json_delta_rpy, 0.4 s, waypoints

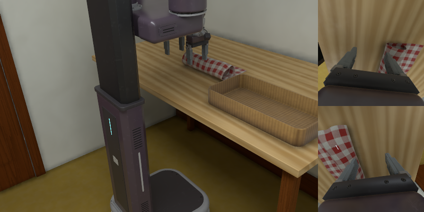R 294 36 101, -1 0 -100, -100 0 1, 80. L 291 211 104, 0 0 -100, 100 0 0, 80. Base. Camera -656 -1101 665, 47 74 -48, 83 -56 -6

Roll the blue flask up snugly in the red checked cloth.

{"right": {"position": {"x": -1.9, "y": 2.0, "z": 0.9}, "rotation": {"roll": -0.1, "pitch": -0.1, "yaw": 0.0}}, "left": {"position": {"x": -2.1, "y": 1.8, "z": 0.2}, "rotation": {"roll": -0.1, "pitch": 0.0, "yaw": 0.0}}, "base": {"forward": 29.3, "left": -35.1, "turn_left": 0.0}}
